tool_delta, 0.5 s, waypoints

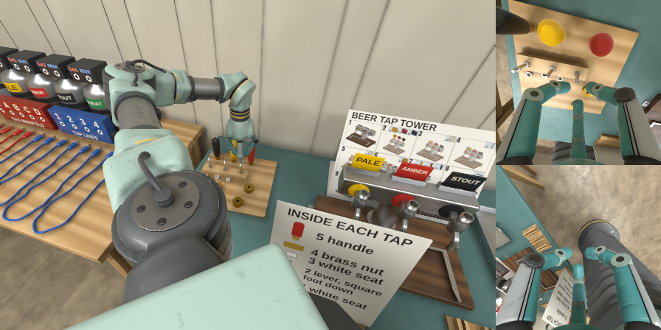R 444 294 -173, 0 100 0, -97 0 -26, 24, tips 0 -20 147, 17 10 147, -17 10 146. L -24 541 610, 0 100 -1, 88 0 47, 28, tips 0 22 147, 19 -11 146, -19 -11 147. Base. Head 67 44. Camera 665, 0 70 72, 100 0 0

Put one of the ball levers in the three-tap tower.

R500500500500500500499t500500500i499500500m500500500 L502498517500501500500t500500500i500500500m500500500 B500500500 E499500
